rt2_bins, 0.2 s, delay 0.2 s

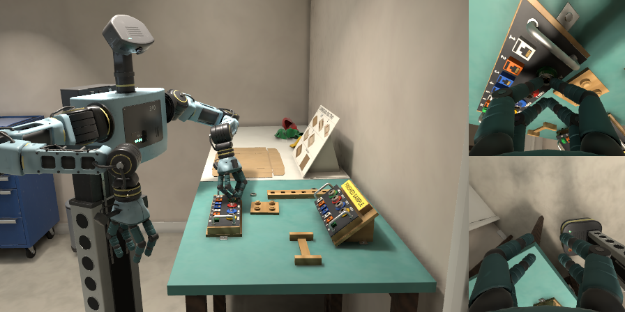R 364 -390 111, 0 0 -100, -99 11 0, 38, tips 18 -27 131, 19 27 131, -19 26 131, -19 -26 131. L 365 155 62, 28 -15 -95, 47 88 0, 7, tips 18 11 128, 19 -13 129, -19 -4 130, -19 6 130. Base. Camera 951 -1045 561, -42 87 -26, 90 43 -3

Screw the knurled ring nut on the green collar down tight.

0 128 128 128 128 128 128 169 128 128 128 128 128 128 128 128 128 128 128 128 125 126 128 128 128 68 255 128 128 128 128 128 128 128 128 128 128 128 128 128 128 128
